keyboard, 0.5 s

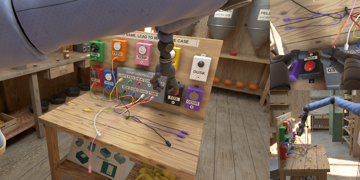R 193 362 917, 16 96 21, -78 -1 63, 34, tips 0 -29 159, 15 27 160, -15 28 160. Base. Camera 542, 3 37 93, 100 -8 0

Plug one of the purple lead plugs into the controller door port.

> d38 f41 s51 e38 x1
